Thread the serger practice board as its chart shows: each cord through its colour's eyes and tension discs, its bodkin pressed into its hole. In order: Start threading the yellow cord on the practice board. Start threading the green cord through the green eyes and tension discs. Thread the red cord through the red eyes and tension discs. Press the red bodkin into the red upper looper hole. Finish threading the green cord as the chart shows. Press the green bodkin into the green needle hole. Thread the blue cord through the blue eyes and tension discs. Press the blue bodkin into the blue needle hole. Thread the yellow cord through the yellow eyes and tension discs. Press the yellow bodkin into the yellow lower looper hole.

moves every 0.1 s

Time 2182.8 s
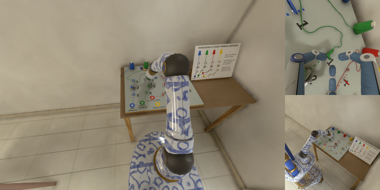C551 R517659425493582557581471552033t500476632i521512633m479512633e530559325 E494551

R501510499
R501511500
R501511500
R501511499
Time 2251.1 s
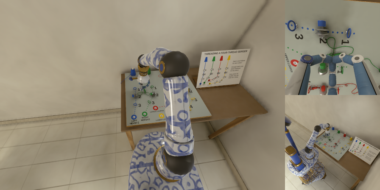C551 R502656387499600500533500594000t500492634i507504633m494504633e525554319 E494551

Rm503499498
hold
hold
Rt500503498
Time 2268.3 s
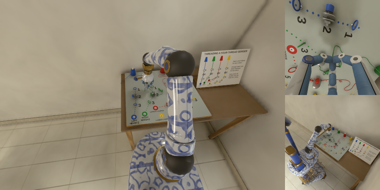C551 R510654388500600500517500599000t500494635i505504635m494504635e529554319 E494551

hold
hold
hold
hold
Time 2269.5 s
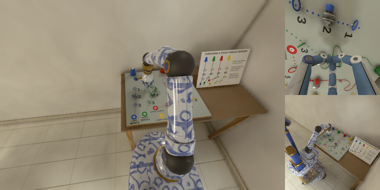C551 R509654388500600499517500599000t500494635i505504635m494504635e529554319 E494551

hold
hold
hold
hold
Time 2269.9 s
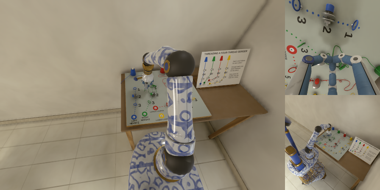C551 R509654388500600500517500599000t500494635i505504635m494504635e529554319 E494551

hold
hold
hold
R501498509502500500500
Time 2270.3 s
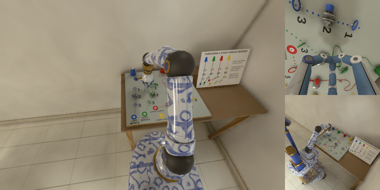C551 R510654388500600500517500599000t500494635i505504635m494504635e529554319 E494551

R502495519505500501500
R503493526507500501500
R504491528507500501500
R504488528508500502500
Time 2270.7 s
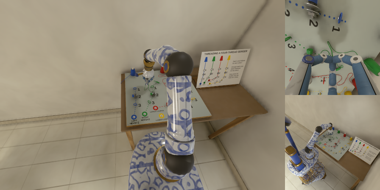C551 R511650400499600509517491598000t500494635i505504635m494504635e530556321 E494551

R503484526508500502500
R502480523508500501500
R501477521508500501500
R501474519508500502500
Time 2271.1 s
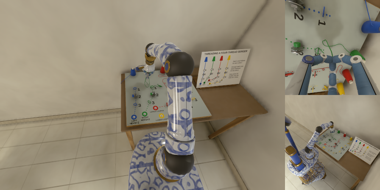C551 R512641410496598521517480597000t500494635i505504635m494504635e531556322 E494551

R501473516508500502500
R501472514507500501500
R501470512507500501500
R501470511506500501500
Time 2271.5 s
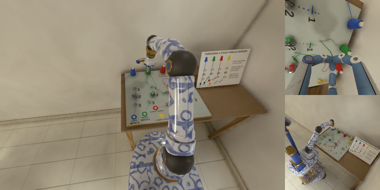C551 R512629417494595531517470594000t500494635i505504635m494504635e531554320 E494551

R501470510504500501500
R500469509503500501500
R500469507503500500500
R500469506503500500500
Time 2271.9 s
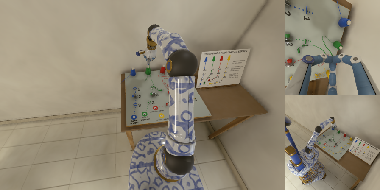C551 R512615420494593535518466592000t500494635i505504635m494504635e531553319 E494551

R500469506
R500469505502500501500
R500469504
R500468503502500500500
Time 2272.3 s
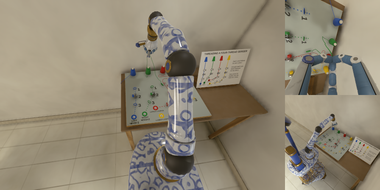C551 R512601423493592538518464591000t500494635i505504635m494504635e531554320 E494551

R500469503502500500500
R500472502502500500500
R501477502502500500500
R500487501
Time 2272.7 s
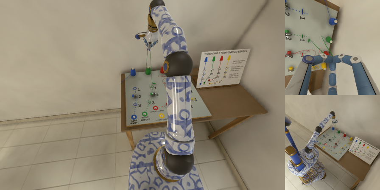C551 R512590424493591541518461590000t500494635i505504635m494504635e529556321 E494551

R500496500
hold
hold
hold
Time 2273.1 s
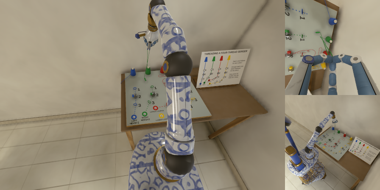C551 R512589424493591541518461590000t500494635i505504635m494504635e529556322 E494551

hold
R500499500
R500494500
R500490500
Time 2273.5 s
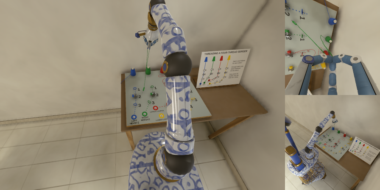C551 R512588424493591541518461590000t500494635i505504635m494504635e529557322 E494551

R500492500
hold
hold
hold
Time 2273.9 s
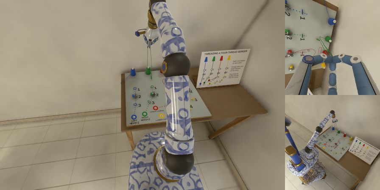C551 R512586424493591541518461590000t500494635i505504635m494504635e529558323 E494551

hold
R500494500
R501489500
R501492500
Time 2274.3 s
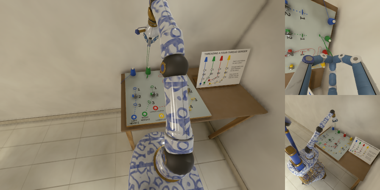C551 R512584424493591541518461590000t500494635i505504635m494504635e528559325 E494551

hold
hold
R500500500
hold
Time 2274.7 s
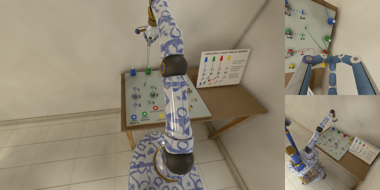C551 R512583424493591541518461590000t500494635i505504635m494504635e528560325 E494551

hold
hold
R500494500
R500489500
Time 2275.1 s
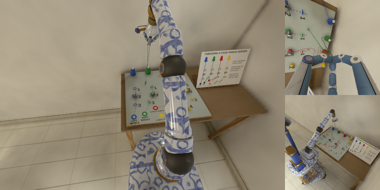C551 R512582424493591541518461590000t500494635i505504635m494504635e527561326 E494551

R500493500
hold
hold
hold
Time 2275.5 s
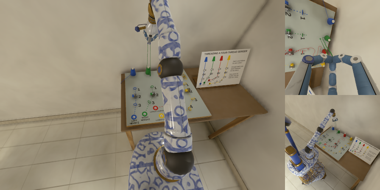C551 R512580424493591541518461590000t500494635i505504635m494504635e526564329 E494551

hold
hold
hold
R500496500e497512507
